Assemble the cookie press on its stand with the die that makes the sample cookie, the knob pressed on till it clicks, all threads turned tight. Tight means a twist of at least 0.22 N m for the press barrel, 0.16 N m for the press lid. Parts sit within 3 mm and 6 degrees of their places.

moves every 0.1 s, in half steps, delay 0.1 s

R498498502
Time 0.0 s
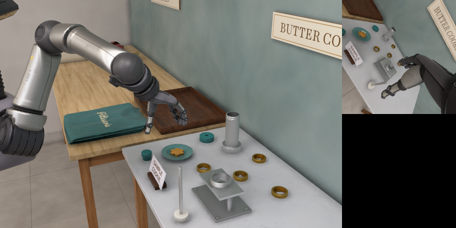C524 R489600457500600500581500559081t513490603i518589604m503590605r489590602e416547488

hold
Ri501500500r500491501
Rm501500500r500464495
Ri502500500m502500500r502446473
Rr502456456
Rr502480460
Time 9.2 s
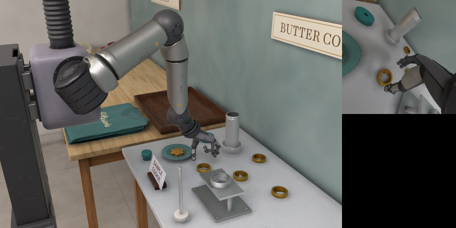C524 R521659515500600499594500535064t513501605i520578605m505578605r492534556e493544487

hold
hold
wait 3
R498496500
hold
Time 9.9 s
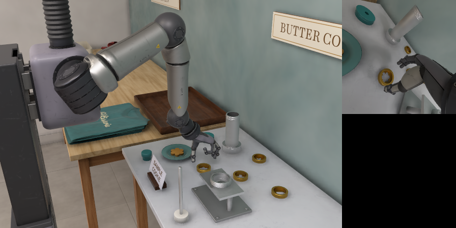C524 R520659515500600500594500535064t513501604i520578605m505578605r492534556e494544487

hold
hold
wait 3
R500510498
R500522498e518524490
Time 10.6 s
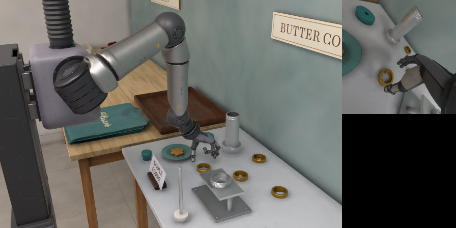C524 R520659515500600500594500535064t513501604i520578605m505578605r492534556e494544487

R500536498e529540483
R500544500
R500542500
R498536500
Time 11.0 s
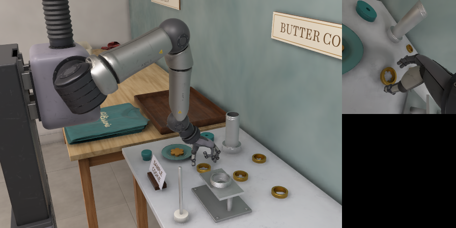C524 R521665515500600500594500535064t513501604i520578605m505578605r492534556e498551486

R498522500
hold
hold
Rt500504500i500494500m500496500
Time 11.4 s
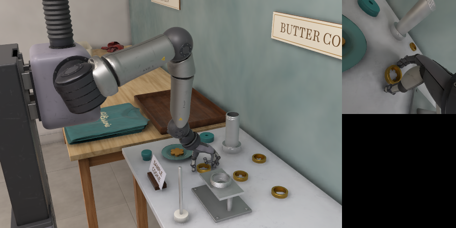C524 R521669515500600500594500535064t513501604i520578605m505578605r492534556e498554486

Rt500512500i500486500m500488500
Rt500512500m500488500
Rt500510500i500495500m500495500
Rt500499500
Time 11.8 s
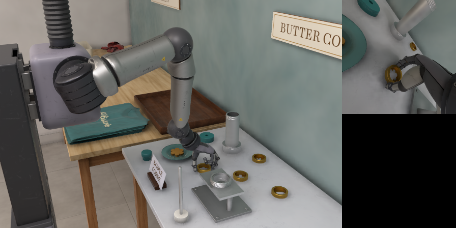C524 R521669515500600500594500535046t513509605i520567605m505567605r492534556e498554486

Rt500506500i500496500m500498499r500500499
Rt501512499i499492500m500493499r500500497
Rt501517498i499490499m500492498
hold
Rt501518497i499490498m500491498r500500498
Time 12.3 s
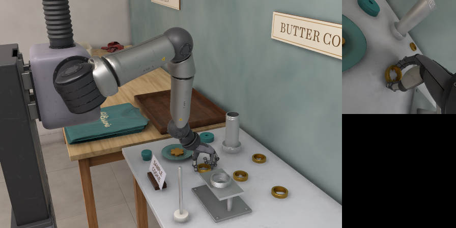C524 R521669515500600500594500535043t513510605i520566605m505566605r492534552e498554486

Rr500500498
Ri499490499r500500498
Rr500500498
hold
Rr500501498
R498492500
R498478500
R498462500r500501498
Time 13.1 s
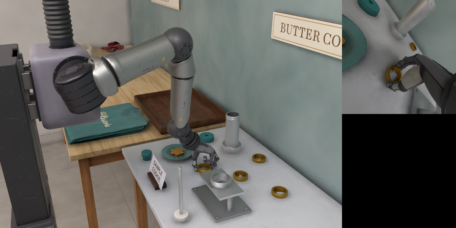C524 R521669515500600500594500535043t513510605i520566605m505566605r492535549e498553486

R498448500
R498446500
R498452500
R498468500
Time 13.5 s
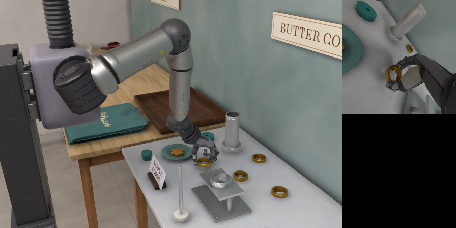C524 R520661515500600500594500535043t513510605i520566605m505566605r492536547e496545485

R498482500
hold
hold
hold
